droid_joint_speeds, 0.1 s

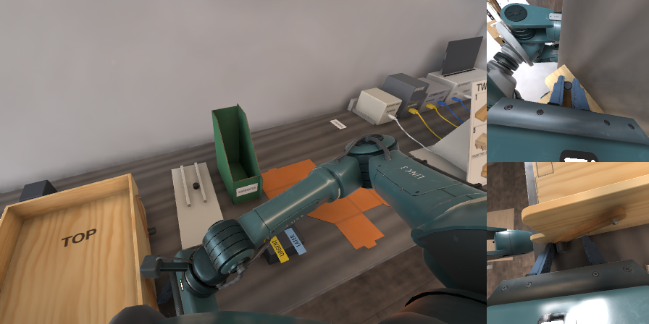R joints 65 32 -101 127 -129 47 12, 270 47 16, 1 61 -79, 100 0 1, 55. L joints 19 79 -48 93 133 -89 -73, 261 332 27, -42 -75 -50, 76 0 -65, 15. Torso joints 344. Base. Head -23 42. Camera 106 -34 499, 68 -30 -67, -40 -92 0

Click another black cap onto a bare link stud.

[0.00, 0.00, 0.00, 0.00, 0.00, 0.00, 0.00, 0.50, 0.00, 0.00, 0.00, 0.00, 0.00, 0.00, 0.00, 1.00, 0.000, 0.000, 0.000, 0.00, 0.00, 0.00]
